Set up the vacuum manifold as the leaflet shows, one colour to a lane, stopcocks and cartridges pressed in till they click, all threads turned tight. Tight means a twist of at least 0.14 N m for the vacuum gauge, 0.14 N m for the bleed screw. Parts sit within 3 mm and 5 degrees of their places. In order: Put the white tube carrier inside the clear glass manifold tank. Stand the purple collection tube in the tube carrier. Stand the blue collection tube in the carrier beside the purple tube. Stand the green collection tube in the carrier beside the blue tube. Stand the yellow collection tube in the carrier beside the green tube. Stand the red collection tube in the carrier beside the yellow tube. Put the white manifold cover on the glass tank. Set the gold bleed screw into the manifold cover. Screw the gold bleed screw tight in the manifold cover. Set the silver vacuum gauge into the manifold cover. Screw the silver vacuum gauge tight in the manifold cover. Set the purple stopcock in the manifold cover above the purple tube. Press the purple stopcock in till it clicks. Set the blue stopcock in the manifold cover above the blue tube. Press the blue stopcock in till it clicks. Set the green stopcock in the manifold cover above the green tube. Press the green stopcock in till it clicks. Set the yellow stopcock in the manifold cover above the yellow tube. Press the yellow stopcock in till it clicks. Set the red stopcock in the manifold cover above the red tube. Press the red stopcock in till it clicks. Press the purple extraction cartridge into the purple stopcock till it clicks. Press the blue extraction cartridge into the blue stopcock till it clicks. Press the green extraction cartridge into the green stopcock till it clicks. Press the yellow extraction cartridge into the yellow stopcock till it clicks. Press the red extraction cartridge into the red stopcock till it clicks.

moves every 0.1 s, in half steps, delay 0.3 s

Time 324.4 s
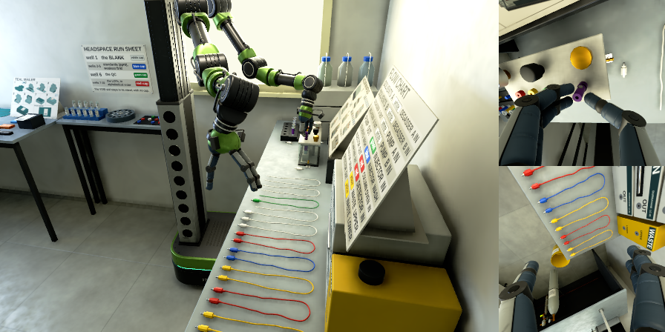C527 R487605430514595471586474456126t500425646i512574647m488574647e467549522 L562646613505597522449522417015t500513642i512481645m488480647e502578672

Lt500502502
hold
Lt500501501
hold
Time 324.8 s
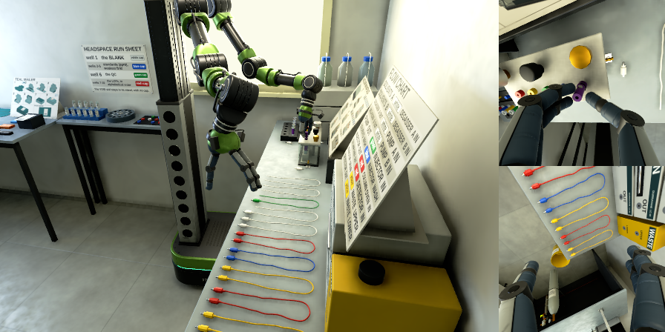C527 R487605430514595471586474456126t500425646i512574647m488574647e467549522 L562646613505597522449522417017t500515645i512482646m488480647e502578671

hold
hold
L498484505490500502500
L502474508479500507500
L508468516466500511500
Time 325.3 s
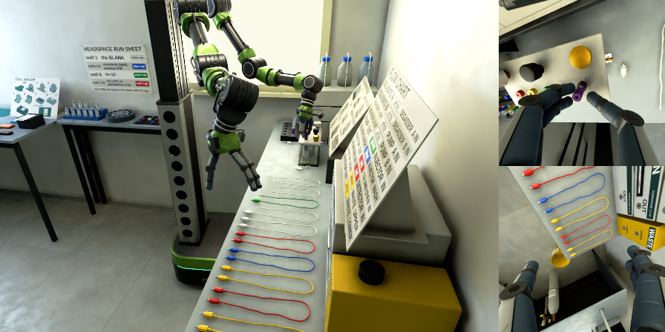C527 R487605430514595471586474456126t500425646i512574647m488574647e467549522 L562646613505597522449522417018t500516645i512482647m488480647e502578671

L515472524458500515500
L520478528458500515500
L522488529465500514500
L516494521476500509500
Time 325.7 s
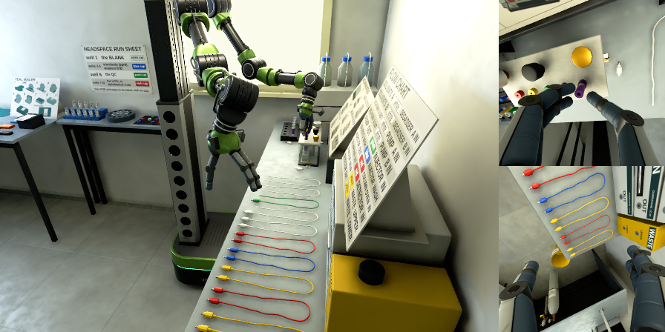C527 R487605430514595471586474456126t500425646i512574647m488574647e467549522 L562643614502599511448510415018t500516645i512482647m488480647e502581677

L509500514
L503504505
L499506503t500498499
L499508503t500497499
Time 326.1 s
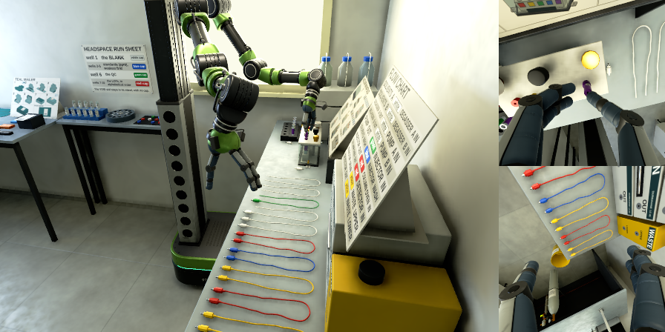C527 R487605431514595471586474456126t500425646i512574647m488574647e467549522 L566641617495600492448491415019t500517646i512482647m488480647e503582682

L498512505t500496499
L498516505
L499522507t500496500
L499526507t500497501
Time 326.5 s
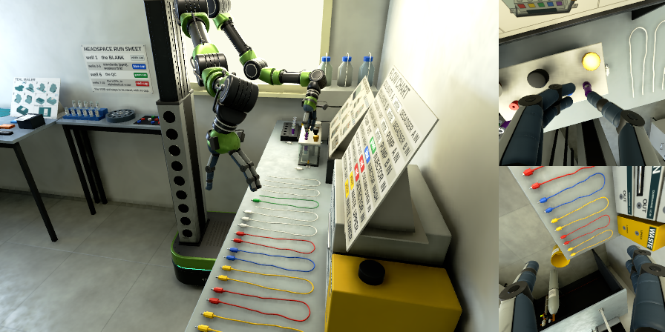C527 R486605430514595471586474456126t500425646i512574647m488574647e467549522 L566641617495599490448489415018t500516645i512482647m488480647e504581682

L499532507
L499536507t500499502
L498538510t500501502
Lt500502503
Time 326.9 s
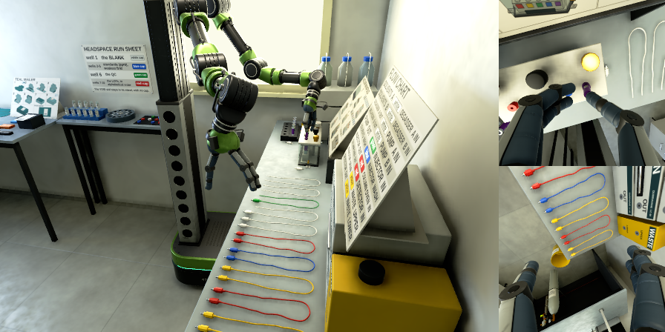C527 R486605430514595471586474456126t500425646i512574647m488574647e467549522 L566642617495599489448488415016t500515645i512482647m488480647e504581682

Lt500503503
Lt500503503
Lt500503503
Lt500502503
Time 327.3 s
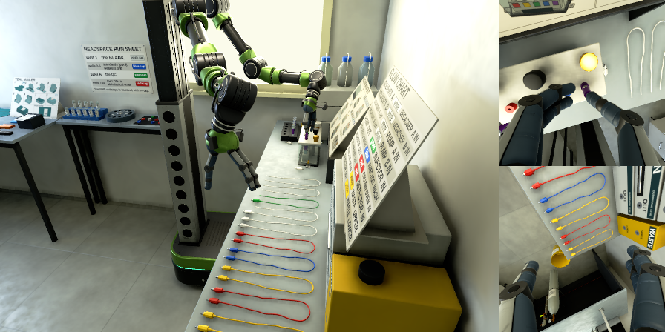C527 R486605431514595471586474456126t500425646i512574647m488574647e467549521 L565642616494599488448487416017t500515645i512482647m488480647e505581682

hold
L499528507t500506499i500497500
L499512507t500507499
L500486515506506499500t500508499
L499450531506522499500i500499500
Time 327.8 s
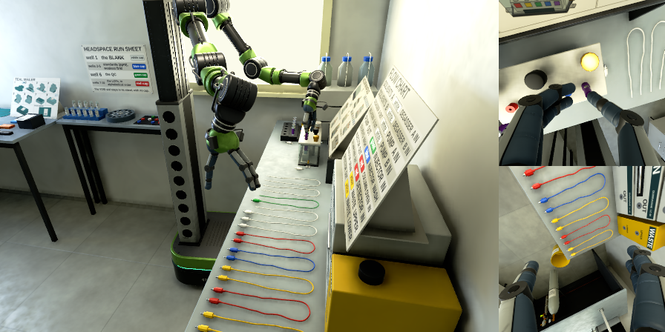C527 R486605431514595471586474456126t500425646i512574647m488574647e467549521 L566642617494599488448487416018t500517646i512482647m488480647e505581682

L502426552503540492500t500505501
L507420572496556482500t500500501
L510446584492560468500t500498501
L513478586489558452500t500497500
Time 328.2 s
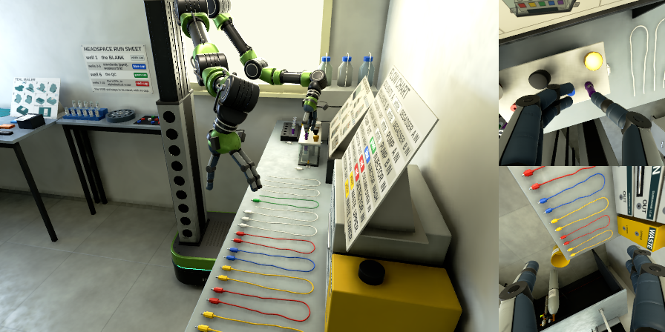C527 R487606430513595471586475456126t500425646i512574647m488574647e467549521 L567639619493599491443489418027t500524645i512479647m488480647e505581683

L511504581490554441500
L509518577496552434500
L505522573503556435500t500499500
L504522571511558438500
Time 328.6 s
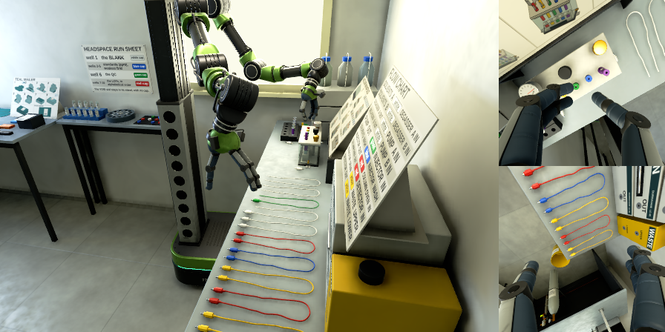C527 R486605430514595471586474456126t500425646i512574647m488574647e467549522 L568631631509599487420499441026t500523646i512479647m488480647e499587689

L501518570518562443500
L503516569524566447500
L502512567529568453500
L502510567534570458500
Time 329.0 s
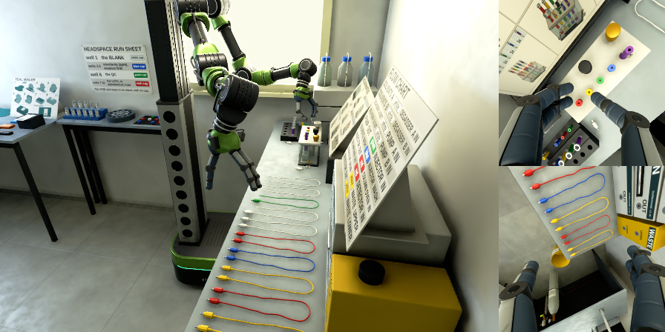C527 R487605430514595471586474456126t500425646i512574647m488574647e467549521 L570634643538591481411530467025t500522645i512479647m488480647e486594696

L504506566537570465500
L505502568541570470500
L505498568544570475500
L505494568548570480500
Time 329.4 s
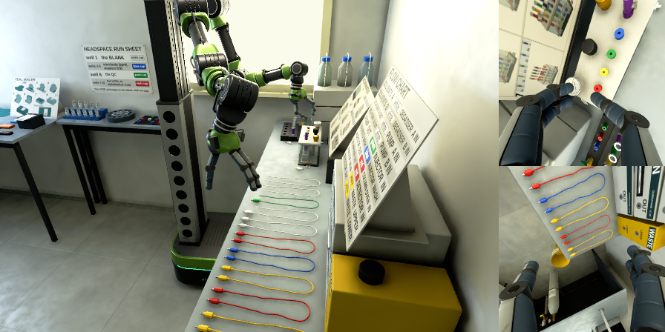C527 R486605430514595471586474456126t500425646i512574647m488574647e467549521 L571636653552582477417555507025t500522645i512480647m488480647e479597700

L505492568550570488500
L504488566552570494500
L502484565555568499500
L495482562555568505500
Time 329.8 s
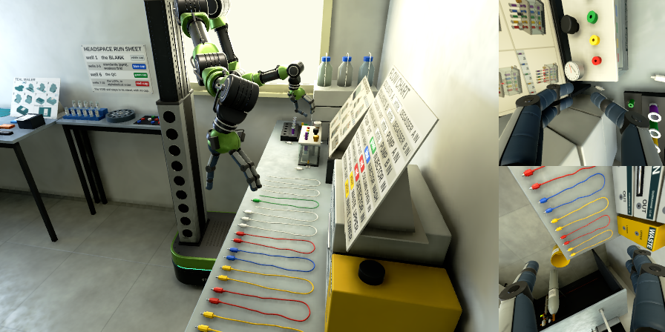C527 R487605430514595471586474456126t500425646i512574647m488574647e467549521 L572636664554581476436558550025t500522645i512480647m488480647e475598702

L489482562556566512500
L483482563555564519500
L483484572555560528500
L493486585553556537500
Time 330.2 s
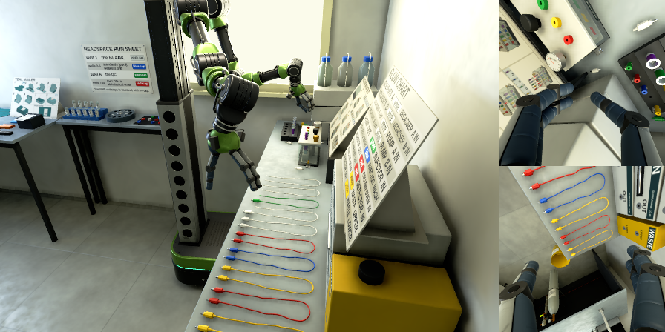C527 R487605430514595471586474456126t500425646i512574647m488574647e467549521 L573634674546587481462538584025t500522645i512480647m488480647e476598702

L502510594542550544500
L509550595524544546500
L508594589506544537500
L506630581490548522500
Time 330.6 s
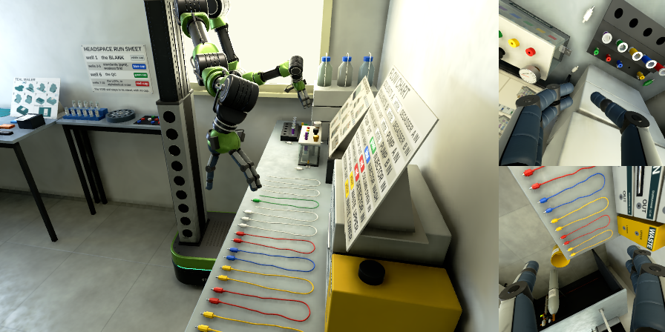C527 R486605430514595471586474456126t500425646i512574647m488574647e467549521 L570632685527596496490507599025t500522645i512480647m488480647e480597702

L505640568483550506500
L504634556479546498500
L502612539483534497500
L502584523489522496500
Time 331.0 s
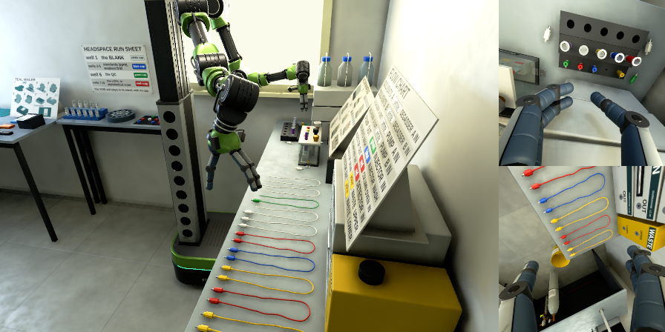C527 R487605430513595471586475456126t500425646i512574647m488574647e467549521 L571643698508600497511502599025t500522645i512480647m488480647e482596704

L501558511495512498500
L502538504
L501522502497502499500
L499512503
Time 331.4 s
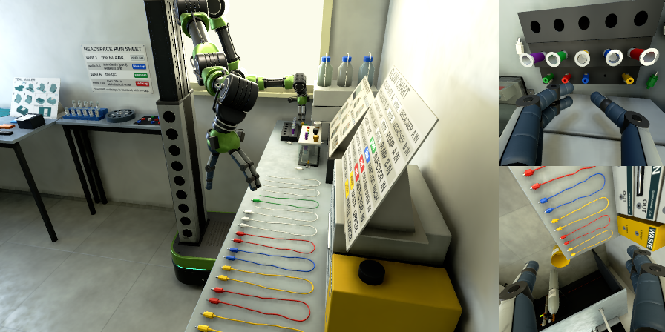C527 R486605431514595471586474456126t500425646i512574647m488574647e467549521 L572664705506599486533511594025t500522645i512480647m488480647e478598708

hold
hold
hold
hold
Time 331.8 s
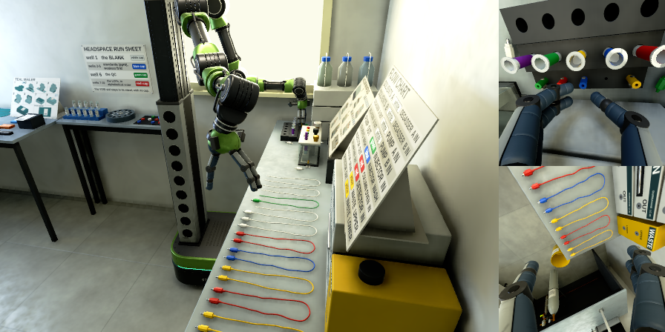C527 R487605430514595471586474456126t500425646i512574647m488574647e467549521 L573668705506599485534512593025t500522645i512480647m488480647e478598708

hold
hold
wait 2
L499512503
L499526503
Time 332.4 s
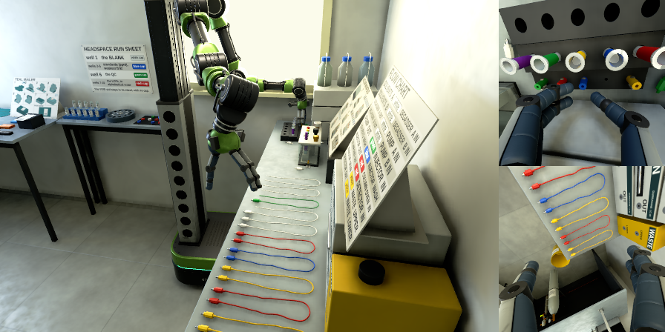C527 R487605430514595471586474456126t500425646i512574647m488574647e467549521 L572668705506599485534512593025t500522645i512480647m488480647e478598708

L501538502
L501540502
L499530503
hold
hold
